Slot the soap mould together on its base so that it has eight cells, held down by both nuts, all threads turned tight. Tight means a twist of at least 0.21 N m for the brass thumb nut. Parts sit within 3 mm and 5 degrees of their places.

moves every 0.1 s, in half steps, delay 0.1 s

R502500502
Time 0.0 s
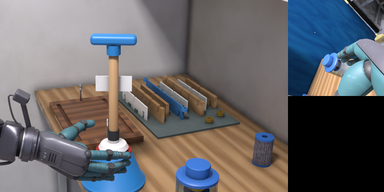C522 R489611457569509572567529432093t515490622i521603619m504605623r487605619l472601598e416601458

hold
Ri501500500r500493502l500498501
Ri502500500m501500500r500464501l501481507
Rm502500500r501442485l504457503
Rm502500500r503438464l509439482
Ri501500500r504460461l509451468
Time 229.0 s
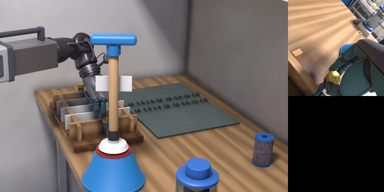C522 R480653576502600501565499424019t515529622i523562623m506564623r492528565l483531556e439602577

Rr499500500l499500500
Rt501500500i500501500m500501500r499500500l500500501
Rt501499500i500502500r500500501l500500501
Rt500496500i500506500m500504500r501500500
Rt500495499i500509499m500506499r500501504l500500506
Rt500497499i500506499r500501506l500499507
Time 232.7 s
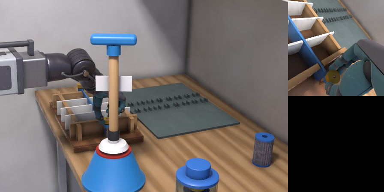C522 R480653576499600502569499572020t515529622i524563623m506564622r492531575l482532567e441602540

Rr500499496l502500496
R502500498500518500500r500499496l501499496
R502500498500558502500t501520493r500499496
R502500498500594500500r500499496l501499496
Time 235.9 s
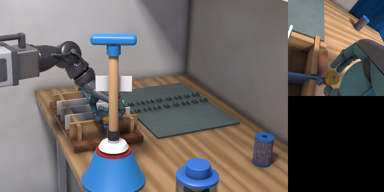C522 R480653576501600502600499497036t514522622i524573623m506573623r492531577l482531568e431602556

Rl500501502
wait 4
R502502498
hold
hold
Ri500501500m500499500
Rt501502500
Rt501507499i500498500m500496499r500500498l501500499
Rt500501500i500499500m500499500r500500499l500500501
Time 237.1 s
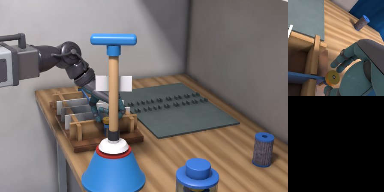C522 R480653576501600502600499497035t515523622i524573623m506572623r491531578l482532570e431602556

R500498500500498500500t500504499i500499500m500498499l500500501
R498500500500466502500t500498500m500502500
R498500500500422502500i500499500m500501500
R501500496500394502500t500498501
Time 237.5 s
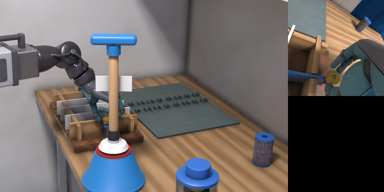C522 R479653576500600502599500513031t515525621i524572623m506571622r491531578l482532570e432602551

R503500496500386500500
R504498499502416498500
R504498501504458499500
hold
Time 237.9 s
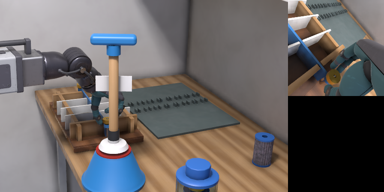C522 R479653576500600501571499571033t515524622i524571623m506572622r491531578l482532570e440602541

hold
R502500498i500501500
R505502497500502502500t500503499
Rt501513497i500495500m500495499r500499498l501500498
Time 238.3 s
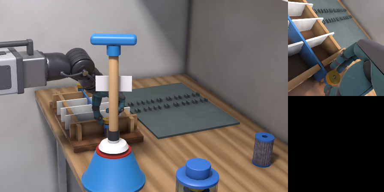C522 R479653576499600502569499572033t515524622i524572623m506572622r491531578l482532570e441602540

Rt500503500i500498500m500498500r500500501l501501501
Rt500499501i500497500m500496501r500500501
Rt500496501i500496500m500497501r500501501
Ri500497500m500496500
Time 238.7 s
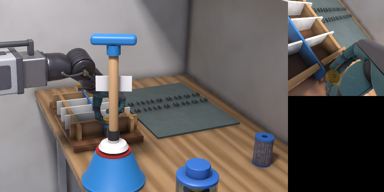C522 R480653575499600502570500572027t515527622i524569623m506569622r491531578l482532570e441602540

Ri500496500m500495500r500500499
Ri500496500m500495500
Ri500496500m500499500
Rt500507499i500498500m500497499
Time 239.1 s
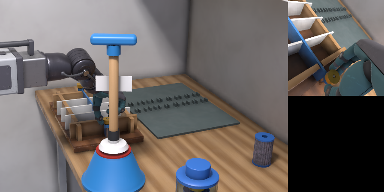C522 R480653576499600502570500572025t515525622i524565623m506564623r491532579l482532571e441602541

Rt501518495i499493498m499492496r500499496l501499497
Rt503527490i498487496m499486494l501499496
Rt503528488i498485495m499485493r500499496
Rt503528488i498484495m500484493r500499496l502499496
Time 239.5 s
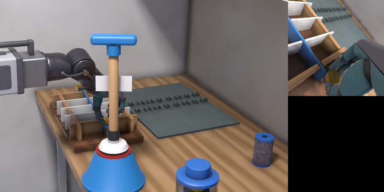C522 R480653576499600502570500572020t515529621i524564623m506564623r492531576l482532568e441602541

R502498498500508500500r500499496l502500496
R502498498500546500500i497485496r500499496l501500496
R500500498500586500500r500499496l501499496
R500498498500608498500t503524490i497488496r500499496l500499496
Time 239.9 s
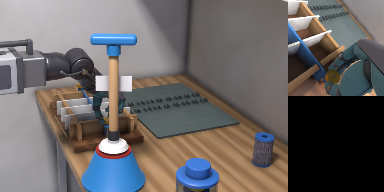C522 R480653576499600502583500555019t513530621i525562623m508564623r492530572l484531563e436602545

R503498496500610498500t507525489i497488496m497482492r500499496l500500496
R505498495500576498500t511526489i497488496m497479490r500499496
R505496493498536498500t514525490m498479491r500499496l500501498
Rt516526489m499480491r500500496
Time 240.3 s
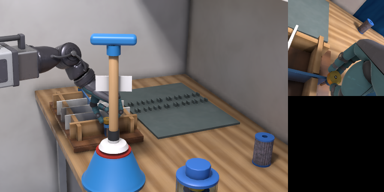C522 R479653577501600503600499500016t506531620i525560622m506565623r492529568l483531558e431602556

hold
Rt514528488i497486496m498485493r500500497
hold
hold
R500498502t514528487r500501498
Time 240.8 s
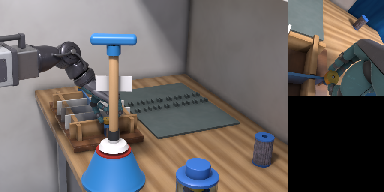C522 R480653575501600502600499496017t510530621i524562623m507561622r492528565l483531557e431602556

hold
Rt515528487i497485495
R502498502502500502500
hold
R500500500500500500500t516529487
hold
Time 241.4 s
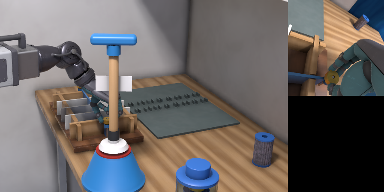C522 R480653575501600502600499496017t511530621i524562622m507561622r492529564l483531557e431602556

hold
R502500500500502500500t517529486i497484495
Rt512519493i498490497m499490496
Rt503505499i499498499m500498499r500500499
Rt499500500i500501500m500501500r500499500
Rt500499500r499500500
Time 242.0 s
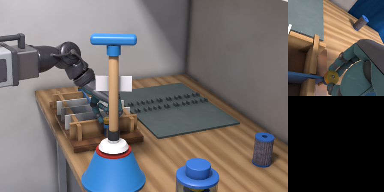C522 R480653575501600502600499496018t511529621i524563623m506562623r492529564l483531557e431602556

Ri500501500m500501500r500501500
Rt501499500r500501500
Rt501497500i500504500m500504500r500500499
Rt503493499i500508500m500508499r500500503l500499504
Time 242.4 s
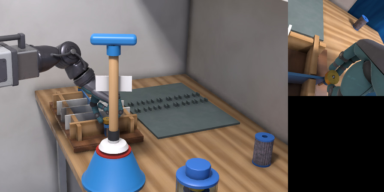C522 R480653575501600502600499496022t510527622i524565623m507564623r492529565l483531557e431602556

Rt504493500i500509501m500510500r499501506l500500504
Rt503496500i500506500m500506500r499501506l499501507
Rt502499501i500502500l500500505
Rt501501501r500501503l500501508
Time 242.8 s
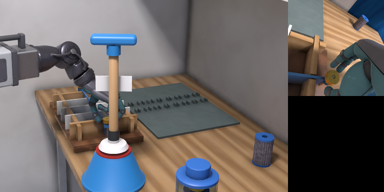C522 R480653576501600502600499496038t514521621i524573623m507573623r492530571l482531562e431602557

Rr500501503
Rr500501503l500501506
Rr500501503
hold
Rr500500502
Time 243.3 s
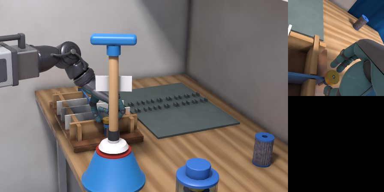C522 R480653575501600502600499496037t515522622i524573623m507573623r492532577l482532570e431602556

hold
hold
R503500496
R503500496500500502500
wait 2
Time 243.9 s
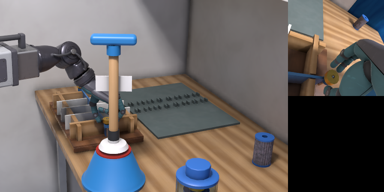C522 R480653575501600502600499496037t515522622i524573623m507573623r492532578l482532570e431602556

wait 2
R500500502
R499498506500494500500t500502500i499499500m500499500
R499498504500468500500t501504499
R500500500500440500500t501510498i499496500m499496499r500499497l501500498
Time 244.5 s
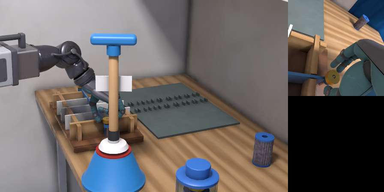C522 R479653576501600502600499497036t515522622i524573623m507573623r492532578l482532570e431602557

R500500498502424500500t500502500i501500500m499500500r499500500l500501501
R502500498502422500500t500498500i500499500m500500501
R502500498502422500500i500501500m500501501r500500501
R502500498500426500500
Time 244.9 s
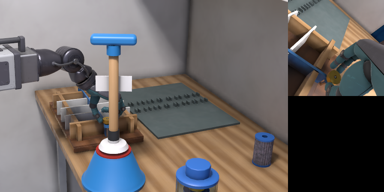C522 R479653576500600502590499544030t515527622i524572623m506572623r491531578l482532570e434602546

R502500498502452500500l501500500
R504500501502480500500
R502500500
hold
